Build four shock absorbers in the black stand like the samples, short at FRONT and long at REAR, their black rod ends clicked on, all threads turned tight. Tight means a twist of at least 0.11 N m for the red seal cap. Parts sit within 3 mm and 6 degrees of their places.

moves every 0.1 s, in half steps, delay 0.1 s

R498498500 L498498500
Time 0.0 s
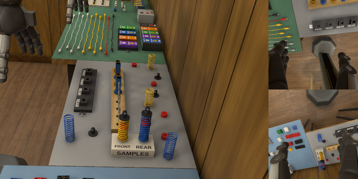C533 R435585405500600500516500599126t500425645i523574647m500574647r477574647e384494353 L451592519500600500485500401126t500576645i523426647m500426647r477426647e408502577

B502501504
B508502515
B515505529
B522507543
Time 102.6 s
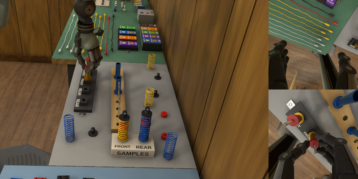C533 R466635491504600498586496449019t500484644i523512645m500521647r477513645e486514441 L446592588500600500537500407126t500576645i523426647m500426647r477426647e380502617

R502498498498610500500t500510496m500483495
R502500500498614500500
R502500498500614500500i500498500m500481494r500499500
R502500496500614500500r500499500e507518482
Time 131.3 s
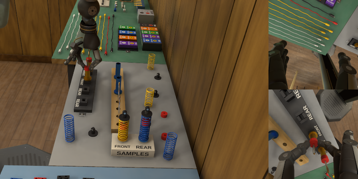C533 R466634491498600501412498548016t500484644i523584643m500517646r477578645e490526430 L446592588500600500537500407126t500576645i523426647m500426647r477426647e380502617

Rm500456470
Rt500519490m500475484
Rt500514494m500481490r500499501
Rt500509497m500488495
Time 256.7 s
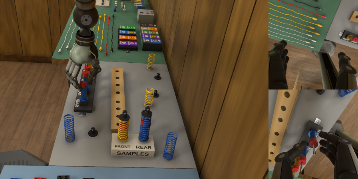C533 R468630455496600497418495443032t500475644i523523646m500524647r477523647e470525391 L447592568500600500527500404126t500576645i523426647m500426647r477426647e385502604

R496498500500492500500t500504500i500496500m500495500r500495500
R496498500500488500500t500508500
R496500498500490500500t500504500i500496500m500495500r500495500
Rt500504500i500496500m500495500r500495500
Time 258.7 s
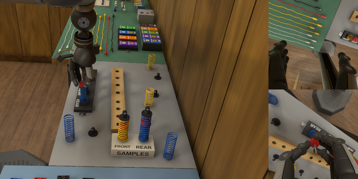C533 R467630454498600504454496589017t500486643i523508644m500521647r477506644e468531383 L447592569500600500527500404126t500576645i523426647m500426647r477426647e385502604

R494500500500618502500
R494502500498614500500e504504506
R496500500498594500500
R496500500500570500500
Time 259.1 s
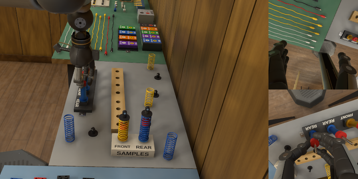C533 R467630454501600504528495596017t500486643i523508644m500521647r477506644e468533383 L447592568500600500527500404126t500576645i523426647m500426647r477426647e385502604

R498500498500540500500
R498500498
hold
R498500500500500500500
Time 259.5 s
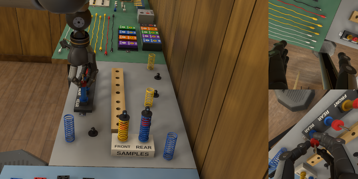C533 R467630454503600504558495582017t500486643i523508644m500521647r477506644e468533383 L447592568500600500527500404126t500576645i523426647m500426647r477426647e385502604

Rt500508498m500486496
R498502498t500503499m500495499
R498502498t500499500m500501500
Ri500501500r500501500
R498500500t500499500i500502500r500502500
Rt500499500m500500499
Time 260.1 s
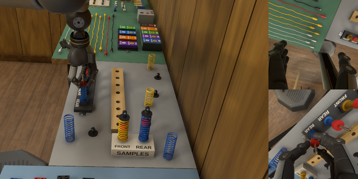C533 R466630454502600504558496581021t500484643i523509644m500523648r477507643e468534383 L447592568500600500527500404126t500576645i523426647m500426647r477426647e385502604

Rt500497499i500504500m500502499r500504500
Rt500491500i500510501m500506499r500511501
R498496498t500486501i500515502m500509499r500517502
R498484498t500485502i500517503m500509500r500519503
R500470498t500490501i500513502m500505500r500514502
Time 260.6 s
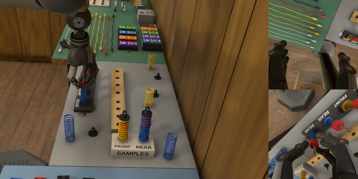C533 R466630454502600504558496581036t500475644i523520645m500529647r477519645e468533383 L447592569500600500527500404126t500576645i523426647m500426647r477426647e384502604

R498458500i500508501m500501500e494464500
R498452500i500504500m500499500r500504500e490446502
R498456500e490456502
R498464498
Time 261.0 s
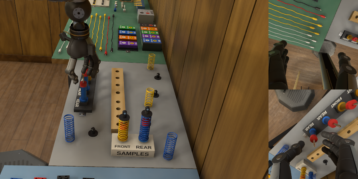C533 R467621454503600504558495581046t500468645i523530646m500532647r477530646e466524383 L447592568500600500527500404126t500576645i523426647m500426647r477426647e385502604

R500480498i500501500
R498494498
hold
hold
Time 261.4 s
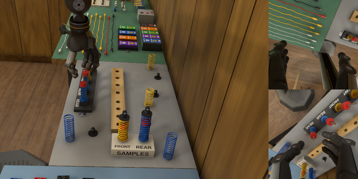C533 R466617454502600504558495581046t500468644i523531646m500531647r477531646e465523382 L447592568500600500527500404126t500576645i523426647m500426647r477426647e385502604

Rt500499501r500501500
Rt500493503i500511502m500506502r500511502
Rt500480504i500530503m500520503r500530503
Rt500466502i500554493m500534502r500549496
Rt500467499i500554486m500536498r500558483
Rt500472496i500543481r500544481
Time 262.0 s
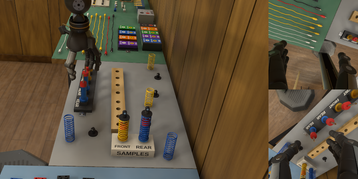C533 R466618454502600504558495581079t500452649i523558649m500549650r477557650e465523382 L447592568500600500527500404126t500576645i523426647m500426647r477426647e385502604

Ri500521488
Ri500512491r500511492
hold
R500496500500496500500t500500499m500499500
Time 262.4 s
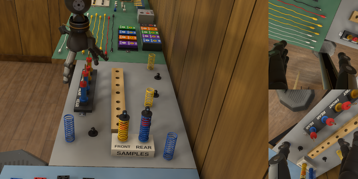C533 R466618454502600504558495581126t500426645i523600631m500573647r477601630e465523382 L447592569500600500527500404126t500576645i523426647m500426647r477426647e385502604

R500488502500476500500t500505500m500495500e496484506
R498480506500456500500t500508500m500492500e493464512
R497476514500438500500t500510500m500490500e497468516
R499478520500426500500t500511500m500490500e501476520
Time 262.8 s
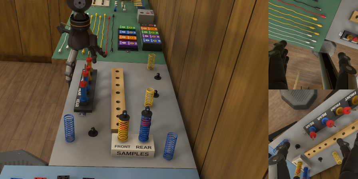C533 R467615455502600504543496590121t500430645i523602629m500568647r477601631e464519383 L447592568500600500527500404126t500576645i523426647m500426647r477426647e385502604

R499486522500416500500t500509500m500490500e505484526
R499490524500410500500t500507499m500490499e507486530
R499492526500404500500t500506499m500490499e508486534
R499496526500402500500t500506500m500489500e508486538
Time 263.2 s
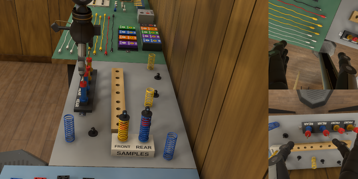C533 R467612461499600504475496597095t500441645i523602629m500554647r477601631e465514390 L447592569500600500527500404126t500576645i523426647m500426647r477426647e385502604

R499500524500400498500t500507500m500489500
R499502522502402498500t500508500m500488500
R497506522502402500500t500509500m500488500
R499510522500402500500t500509500m500488500
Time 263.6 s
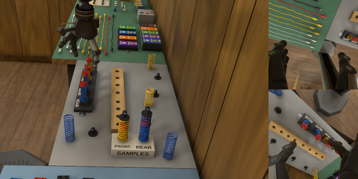C533 R467612466497600502416496554075t500448645i523602629m500541646r477601631e467512397 L447592569500600500527500404126t500576645i523426647m500426647r477426647e385502604

R499514520500402498500t500509500m500488500
R499516518502402498500t500508500m500489500
R499520514502402500500t500508500m500495500
R498524510502404500500t500509500m500496500e505500532
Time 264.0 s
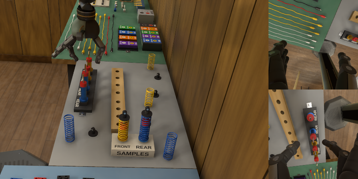C533 R467616471497600499402497483053t500457645i523602629m500528647r477601631e469512405 L447592569500600500527500404126t500576645i523426647m500426647r477426647e385502604

R496524508502414498500t500511500e503498530
R496524506502420498500t500512500e505502526
R498526502502432500500t500502499i500499500m500495499r500501499e505506520
R498526500500444500500t500507498i500496503m500487496r500499501
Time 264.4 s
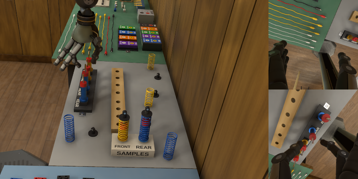C533 R467621473498600498431497428040t500468645i523602629m500526647r477601631e470512410 L447592569500600500527500404126t500576645i523426647m500426647r477426647e385502604

R498526500500466500500t500502500i500501500m500501500r500502498
R498526498t500503500m500500501r500502498
R498524498t500502501m500507502
R498520498r500503497
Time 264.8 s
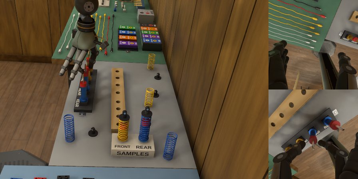C533 R467627473498600497448497415034t500471645i523602629m500522646r477601631e471515413 L447592569500600500527500404126t500576645i523426647m500426647r477426647e385502604

R498510498r500503497
R498502498t500501500
hold
hold
Rt500504500m500497500r500502498
